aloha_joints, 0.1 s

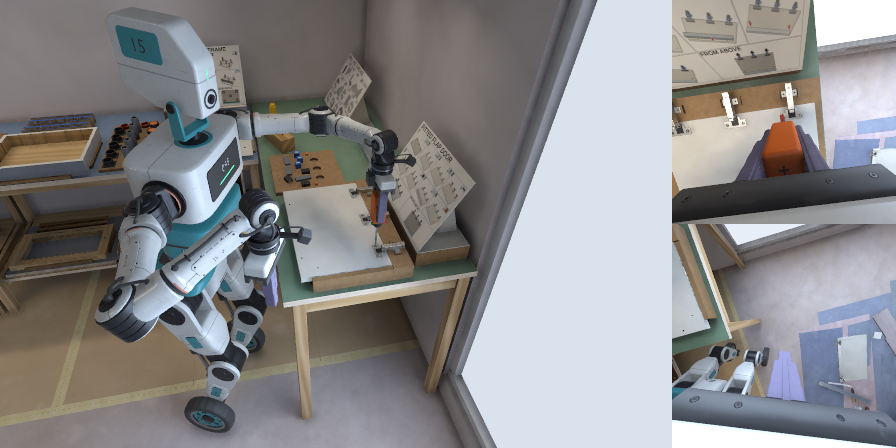R joints 98 69 -69 112 104 -115 47, 378 -340 279, 0 0 -100, 0 -100 0, 0. L joints 90 22 -78 66 -95 100 68, 571 145 179, 0 0 -100, 40 -92 0, 42. Torso joints 377. Base. Camera 636 -933 1028, -14 76 -64, 98 19 1
[1.564, 0.376, -1.367, 1.156, -1.657, 1.751, 1.182, 0.33, 1.707, 1.196, -1.208, 1.949, 1.811, -2.003, 0.814, 0.00, 0.377, 0.000, 0.000, 0.000]

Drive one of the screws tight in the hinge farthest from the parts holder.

[1.555, 0.377, -1.372, 1.157, -1.663, 1.742, 1.181, 0.01, 1.707, 1.193, -1.209, 1.946, 1.810, -2.003, 0.814, 0.00, 0.376, 0.000, 0.000, 0.000]
